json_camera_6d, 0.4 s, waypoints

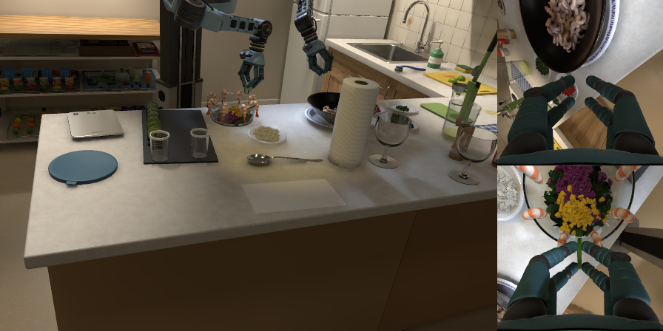R 3 -328 1737, -20 92 34, -78 -36 52, 3, tips 18 -10 131, 19 9 131, -19 9 131, -19 -9 131. L 330 -415 1880, 41 90 13, -71 23 66, 15, tips 19 16 131, 19 -15 131, -19 -16 131, -19 15 131. Base. Camera 1570, 9 -88 -47
{"right": {"position": [0.003, -0.328, 1.737], "rotation": [-0.599, 0.161, -0.785, -0.776, -0.359, 0.519], "gripper": 0.003, "thumb": [0.018, -0.010, 0.131], "index": [0.019, 0.009, 0.131], "middle": [-0.019, 0.009, 0.131], "ring": [-0.019, -0.009, 0.131]}, "left": {"position": [0.330, -0.415, 1.880], "rotation": [-0.567, 0.364, -0.739, -0.712, 0.234, 0.662], "gripper": 0.015, "thumb": [0.019, 0.016, 0.131], "index": [0.019, -0.015, 0.131], "middle": [-0.019, -0.016, 0.131], "ring": [-0.019, 0.015, 0.131]}, "base": [0.000, 0.000, 0.000]}

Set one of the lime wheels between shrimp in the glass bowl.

{"right": {"position": [0.000, -0.307, 1.744], "rotation": [-0.598, 0.161, -0.785, -0.776, -0.358, 0.518], "gripper": 0.000, "thumb": [0.018, -0.008, 0.131], "index": [0.019, 0.005, 0.129], "middle": [-0.019, 0.005, 0.130], "ring": [-0.019, -0.005, 0.130]}, "left": {"position": [0.330, -0.415, 1.880], "rotation": [-0.573, 0.363, -0.735, -0.708, 0.232, 0.667], "gripper": 0.015, "thumb": [0.019, 0.016, 0.131], "index": [0.019, -0.016, 0.131], "middle": [-0.019, -0.016, 0.131], "ring": [-0.019, 0.016, 0.131]}, "base": [0.000, 0.000, 0.000]}
